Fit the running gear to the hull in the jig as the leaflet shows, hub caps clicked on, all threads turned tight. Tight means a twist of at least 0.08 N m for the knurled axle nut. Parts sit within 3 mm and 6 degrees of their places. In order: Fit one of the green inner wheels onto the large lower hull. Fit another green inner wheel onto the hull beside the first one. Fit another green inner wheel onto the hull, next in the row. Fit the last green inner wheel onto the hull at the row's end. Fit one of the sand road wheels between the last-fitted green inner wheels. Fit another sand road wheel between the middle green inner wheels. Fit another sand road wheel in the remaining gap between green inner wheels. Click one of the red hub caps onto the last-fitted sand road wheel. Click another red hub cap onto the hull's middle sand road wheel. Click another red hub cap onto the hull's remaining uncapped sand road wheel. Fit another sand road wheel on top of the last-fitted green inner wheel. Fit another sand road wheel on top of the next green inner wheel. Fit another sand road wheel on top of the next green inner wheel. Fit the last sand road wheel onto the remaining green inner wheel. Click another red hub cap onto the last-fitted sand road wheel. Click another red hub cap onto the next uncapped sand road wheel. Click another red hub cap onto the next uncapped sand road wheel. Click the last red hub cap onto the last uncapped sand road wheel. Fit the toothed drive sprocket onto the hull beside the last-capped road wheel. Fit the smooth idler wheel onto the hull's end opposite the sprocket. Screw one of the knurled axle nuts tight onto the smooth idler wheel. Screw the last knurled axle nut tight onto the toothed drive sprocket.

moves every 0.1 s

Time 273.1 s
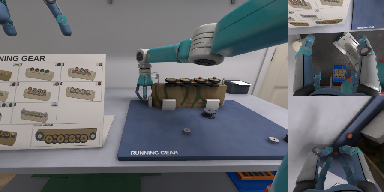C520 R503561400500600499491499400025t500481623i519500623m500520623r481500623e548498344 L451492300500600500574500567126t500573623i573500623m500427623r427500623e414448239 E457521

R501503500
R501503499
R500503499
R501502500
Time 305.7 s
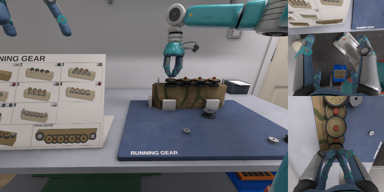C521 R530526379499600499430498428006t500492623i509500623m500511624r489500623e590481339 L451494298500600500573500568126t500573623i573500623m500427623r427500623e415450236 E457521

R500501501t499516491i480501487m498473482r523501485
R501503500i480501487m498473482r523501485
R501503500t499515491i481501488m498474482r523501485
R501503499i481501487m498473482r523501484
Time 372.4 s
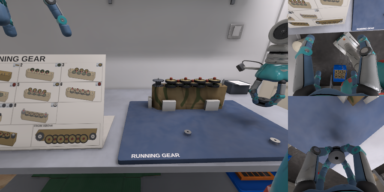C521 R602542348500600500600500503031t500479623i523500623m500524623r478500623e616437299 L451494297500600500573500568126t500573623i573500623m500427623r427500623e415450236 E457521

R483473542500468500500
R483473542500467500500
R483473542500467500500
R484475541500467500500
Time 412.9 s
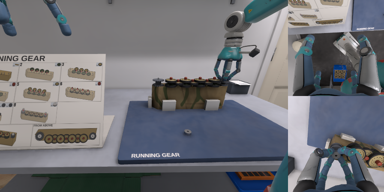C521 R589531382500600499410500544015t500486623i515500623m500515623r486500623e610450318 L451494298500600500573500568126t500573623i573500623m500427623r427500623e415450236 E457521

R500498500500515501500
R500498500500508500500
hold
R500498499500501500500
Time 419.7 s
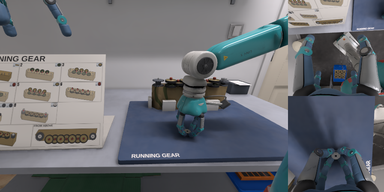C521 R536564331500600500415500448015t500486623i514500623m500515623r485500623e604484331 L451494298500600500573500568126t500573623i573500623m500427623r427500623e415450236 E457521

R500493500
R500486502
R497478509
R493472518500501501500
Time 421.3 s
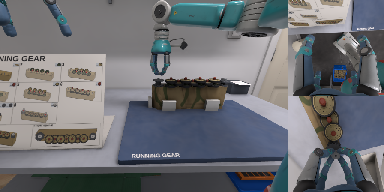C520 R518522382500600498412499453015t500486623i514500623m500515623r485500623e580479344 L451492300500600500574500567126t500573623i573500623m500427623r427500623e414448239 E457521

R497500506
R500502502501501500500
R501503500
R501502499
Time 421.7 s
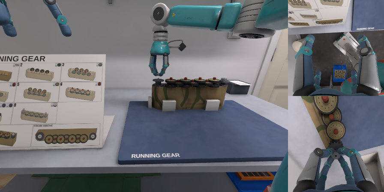C521 R516526381500600499412499452015t500486623i514500623m500515623r485500623e577481344 L451494298500600500573500568126t500573623i573500623m500427623r427500623e415450236 E457521

hold
hold
hold
R501500499
R500501500
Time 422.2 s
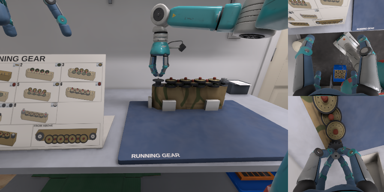C521 R516526381500600499412499452015t500486623i514500623m500515623r485500623e578482344 L451494298500600500573500568126t500573623i573500623m500427623r427500623e415450236 E457521

R500502500
R500503499
R501504499
R501504499
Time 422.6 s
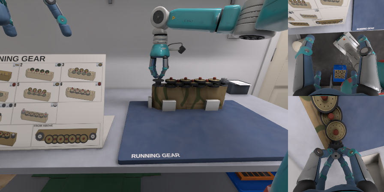C521 R516528381500600499412499452015t500486623i514500623m500515623r485500623e578482344 L451494298500600500573500568126t500573623i573500623m500427623r427500623e415450236 E457521

R501504499
R500504499
R500502499
Rt500509496i487500493m500487493r513500493
R501499500t500510495i485500492m500485492r515500492
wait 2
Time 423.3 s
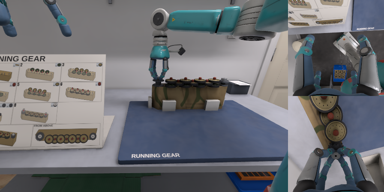C521 R516529381500600499412499452015t500486623i514500623m500515623r485500623e578483344 L451494298500600500573500568126t500573623i573500623m500427623r427500623e415450236 E457521

hold
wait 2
R501499499500509500500
R501499499500527500500
R501499499500542500500t500508496i488500494m500488494r513500494
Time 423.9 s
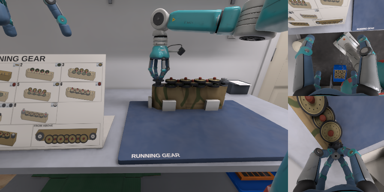C521 R516529381500600499403499477015t500486623i514500623m500515623r485500623e578483344 L451494298500600500573500568126t500573623i573500623m500427623r427500623e415450236 E457521

R501499499500547500500t500507497i489500495m500489495r511500495
R501499500500539500500t500508496i487500494m500487494r513500494
R501500500500520500500t500509496i486500493m500486493r514500493
Rt500510495i485500492m500485492r515500492
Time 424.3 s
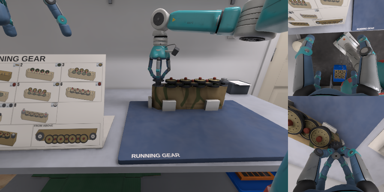C521 R516529381499600500402500522015t500486623i514500623m500515623r485500623e578483344 L451494297500600500573500568126t500573623i573500623m500427623r427500623e415450236 E457521

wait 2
R501498500t500505497i491500496m500491496r508500496
R501497499t500501500i499500500m500499500r501500500
Rt500499500i501500500m500501500r499500500
R501498500500496500500t500497500i503500500m500502500r498500500
R500499500500478500500t500496499i503500499m500503499r497500499
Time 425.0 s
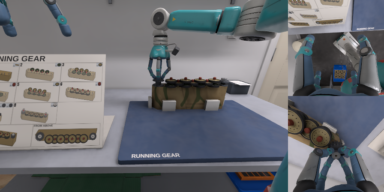C521 R516529381500600500402500521019t500485623i516500624m500517624r483500623e578483344 L451494298500600500573500568126t500573623i573500623m500427623r427500623e415450236 E457521

R500499499500459501500t500497500
R500499499500451501500i502500500m500502500
R501498499501449500500t500499500i502500500
R500498499501449500500t500499500i502500500r499500501
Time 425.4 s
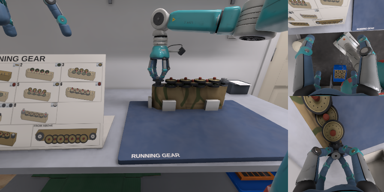C521 R516529381499600499412499453025t500481623i519500623m500519623r481500622e578483344 L451494298500600500573500568126t500573623i573500623m500427623r427500623e415450236 E457521

R500498499501449501500
R500499499500448501500
R501499500500448500500
R501498500501449500500
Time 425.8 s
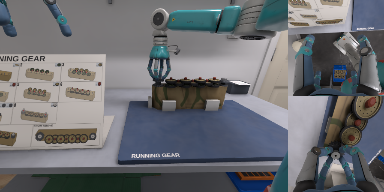C521 R516529381499600499470499405026t500480623i520500623m500519623r480500623e578483344 L451494298500600500573500568126t500573623i573500623m500427623r427500623e415450236 E457521

R501498499501449501500
R501498499501449501500
R501499499501449500500
R500499499501449500500
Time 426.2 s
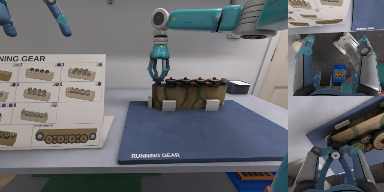C521 R516529381499600499545500411026t500480623i520500623m500519623r480500623e578482344 L451494298500600500573500568126t500573623i573500623m500427623r427500623e415450236 E457521

R500498499500449500500
R501498500500449501500
R501499500501449501500
R501499499501448501500
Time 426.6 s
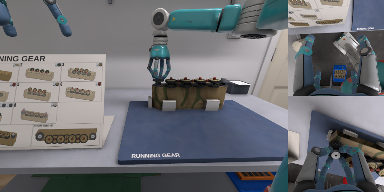C521 R516529381499600499595501468026t500480623i520500623m500519623r480500623e578482344 L451494298500600500573500568126t500573623i573500623m500427623r427500623e415450236 E457521

R501499499501448500500
R501498499501449500500
R500498500500449500500
R500498500500449501500
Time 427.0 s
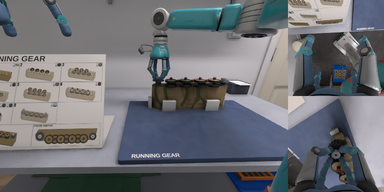C521 R516529381500600499590501544026t500480623i520500623m500519623r480500623e578481344 L451494297500600500573500568126t500573623i573500623m500427623r427500623e415450236 E457521

R500499499500449501500
R501499499501449500500
R501499499501449500500
R500498499501449501500
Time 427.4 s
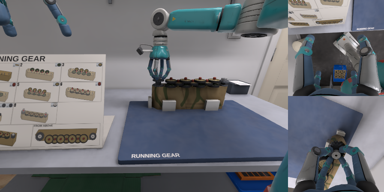C521 R516529381500600499534501594026t500480623i520500623m500519623r480500623e578481344 L451494298500600500573500568126t500573623i573500623m500427623r427500623e415450236 E457521

R500498499500448501500
R501499499500449500500
R501499500501449500500
R500498500501449500500
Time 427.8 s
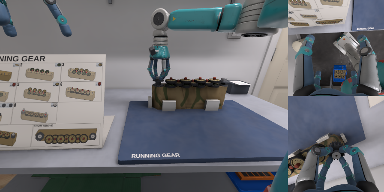C521 R516529381499600499458500591026t500480623i520500623m500519623r480500623e578481344 L451494298500600500573500568126t500573623i573500623m500427623r427500623e415450236 E457521

R500498499500452500500
R500499499500470500500
R501499499500489501500
R501498499
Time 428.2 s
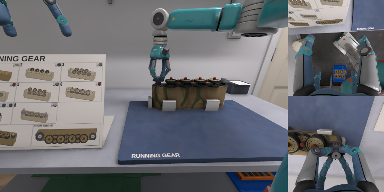C521 R516529381499600499422500562026t500480623i520500623m500519623r480500623e578481344 L451494298500600500573500568126t500573623i573500623m500427623r427500623e415450236 E457521

hold
hold
hold
Rt500505500i495500500m500495500r505500500
hold
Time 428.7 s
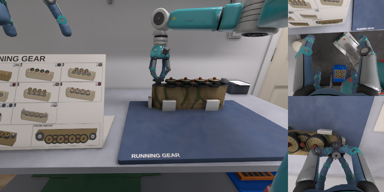C521 R516529381499600499422500562021t500483623i518500623m500518623r482500624e578481344 L451494298500600500573500568126t500573623i573500623m500427623r427500623e415450236 E457521

Rt500505500i495500500m500495500r506500500
Rt500505500i495500500m500499500r506500500
Rt500501499i497500498m500496498r503500498
R500499499500504500500t500505497i492500495m500490495r509500495
R500499500500522499500t500508495i486500492m500485492r514500492
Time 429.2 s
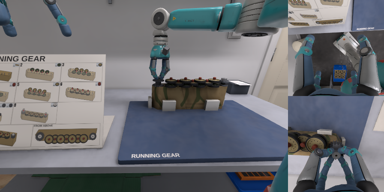C521 R516529381499600499422500563018t500485623i516500623m500516624r485500624e578481344 L451494298500600500573500568126t500573623i573500623m500427623r427500623e415450236 E457521

R501499499500541499500t500510495i485500493m500484492r515500492
R501498499500549500500i486500493
R501498499500551500500
R501498499499551500500
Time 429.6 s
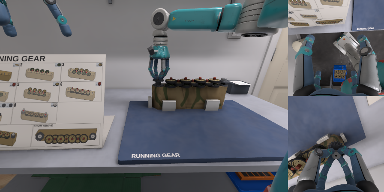C520 R518527383499600499482500598015t500486623i515500623m500515623r486500623e580479344 L451492300500600500574500567126t500573623i573500623m500427623r427500623e414448239 E457521

R501498499499552500500
R501498500500551500500
R501498500500551499500
R501498499499551500500
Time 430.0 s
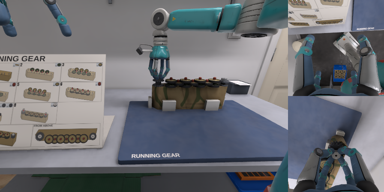C520 R518527383500600499556501583015t500486623i515500623m500515623r486500623e579479345 L451492300500600500574500567126t500573623i573500623m500427623r427500623e414448239 E457521

R501498499500552500500
R501498499500552500500
R501498499499551500500
R501498499499551500500
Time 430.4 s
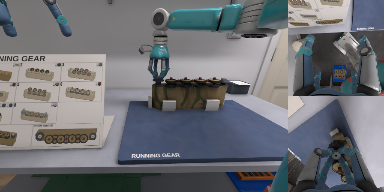C520 R518527383499600499596501529015t500486623i515500623m500515623r486500623e580479344 L451492300500600500574500567126t500573623i573500623m500427623r427500623e414448239 E457521

R501498499500551499500
R501498499500551499500
R501498499499552500500
R501498499499552500500
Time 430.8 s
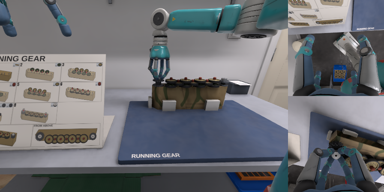C520 R518527383499600499583500445015t500486623i515500623m500515623r486500623e579480344 L451492300500600500574500567126t500573623i573500623m500427623r427500623e414448239 E457521

R501498499500551499500
R501498499500551499500
R501498499500551500500
R501498499499552500500
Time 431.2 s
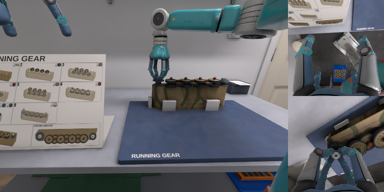C520 R518527383499600499521500402015t500486623i515500623m500515623r486500623e579480344 L451492300500600500574500567126t500573623i573500623m500427623r427500623e414448239 E457521

R501498499499552500500t500510495m500486493
R501498499500551500500
R501498499500551499500
R501498499499551499500
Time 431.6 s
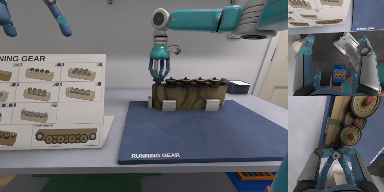C520 R518527383499600500446499416015t500486623i514500622m500515623r486500623e579480344 L451492300500600500574500567126t500573623i573500623m500427623r427500623e414448239 E457521

R501498499499551500500
R501498499500552500500
R500497499500552500500
R500498499499551500500
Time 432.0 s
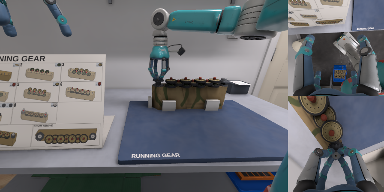C520 R518527383500600499402499478015t500486623i515500623m500515623r486500623e579481344 L451492300500600500574500567126t500573623i573500623m500427623r427500623e414448239 E457521

R500498499499548500500
R500498499500530500500
hold
hold
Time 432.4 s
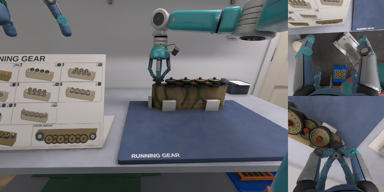C520 R518527383499600499403500523015t500486623i515500623m500515623r486500623e579481344 L451492300500600500574500567126t500573623i573500623m500427623r427500623e414448239 E457521

R500498500500500500500
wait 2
R500497499t500507496i490499495m500489495r511499494
Rt500503499i496500499m500496499r504500499
Rt500499500i501500500m500501500r499500500
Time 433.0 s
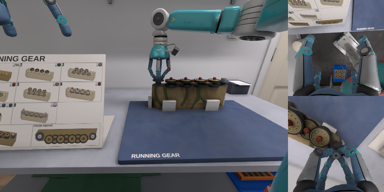C520 R518527383499600499403500523016t500486623i515500623m500515623r485500623e579481344 L451492300500600500574500567126t500573623i573500623m500427623r427500623e414448239 E457521

R501498499500496500500t500498500i502500500m500502500r498500500
R501498499500479500500t500497499i503500499m500503499r497500499
R501498499500460500500
R501499499501451501500t500498500i502500500m500502500
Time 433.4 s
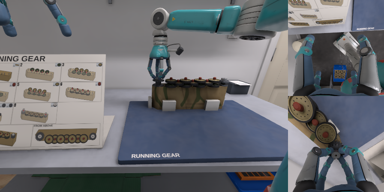C521 R516529381500600499400500491022t500483622i518500622m500518623r482500623e578483344 L451494298500600500573500568126t500573623i573500623m500427623r427500623e415450236 E457521

R501499499501449501500r498500500
R501499499501449500500t500499501
R500498500501448500500
R500498500500448500500t500499500i501500500
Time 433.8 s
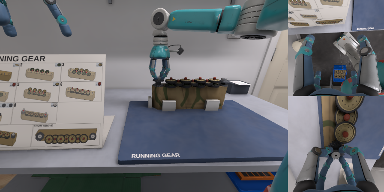C521 R516529381499600499435499424025t500481623i519500623m500519623r481500623e578482344 L451494298500600500573500568126t500573623i573500623m500427623r427500623e415450236 E457521

R501499499500449500500
R501499499501449501500
R501499499501448501500
R501498499501448500500
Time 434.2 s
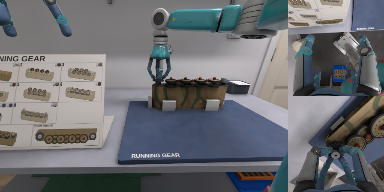C521 R516529381499600499518499402025t500480623i519500623m500519623r480500623e578482344 L451494298500600500573500568126t500573623i573500623m500427623r427500623e415450236 E457521

R500498500501449500500
R500499500500449500500
R501499499500449501500
R501498499501449501500
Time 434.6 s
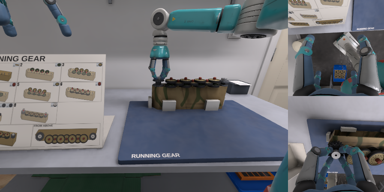C520 R518527383499600499574500433025t500480623i519500623m500519623r480500623e579480344 L451492300500600500574500567126t500573623i573500623m500427623r427500623e414448239 E457521

R501498499501449501500
R500498499501449500500
R500499500501449500500
R500499499500449501500
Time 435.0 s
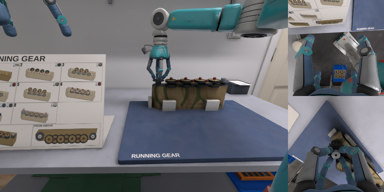C521 R516529381499600499599501515025t500480623i519500623m500519623r480500623e578481344 L451494298500600500573500568126t500573623i573500623m500427623r427500623e415450236 E457521

R501499499500448501500
R501498499501448500500
R501498499501449500500
R500498500500449500500
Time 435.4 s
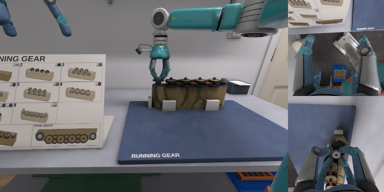C521 R516529381500600499567501574025t500480623i519500623m500519623r480500623e578481344 L451494298500600500573500568126t500573623i573500623m500427623r427500623e415450236 E457521

R500499500500449501500
R500499499500449501500
R501498499501449500500
R501498499501448500500
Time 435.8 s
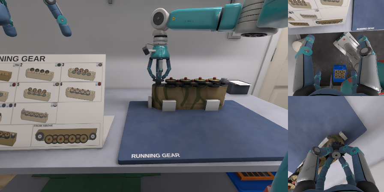C521 R516529381500600499486501599025t500480623i519500623m500519623r480500623e578481344 L451494297500600500573500568126t500573623i573500623m500427623r427500623e415450236 E457521

R501499499501448501500
R500499499500449501500
R500498500500452500500
R500498500501470500500
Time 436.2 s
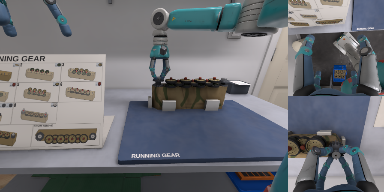C521 R516529381499600499424500565025t500480623i519500623m500519623r480500623e578481344 L451494298500600500573500568126t500573623i573500623m500427623r427500623e415450236 E457521

hold
R501499499500499500500
hold
Rt500504500i497500500m500496500r503500500
R501498499i496500500m500495500r504500500
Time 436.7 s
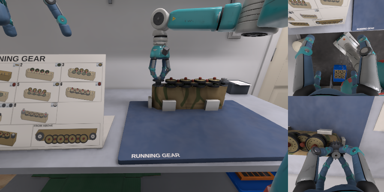C521 R516529381499600499422500563024t500481623i519500623m500519623r481500623e578481344 L451494298500600500573500568126t500573623i573500623m500427623r427500623e415450236 E457521

R501497499t500504500m500495500r504500500
R501498499t500504500i496500500r504500500
Rt500505500i496500500m500499499r504500500
Rt500501499i498500499m500495498r502500499
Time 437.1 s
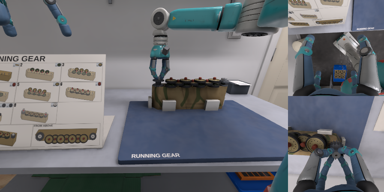C521 R516529381499600499422500563018t500486624i516500624m500517624r484500624e578480344 L451494297500600500573500568126t500573623i573500623m500427623r427500623e415450236 E457521

R500499499500503500500t500504497i493500496m500489495r508500496
R500499499500521500500t500508495i487500493m500483492r513500493
R501499499500541500500t500510495i486500493m500483492r514500493
R501499499499550500500r514500493
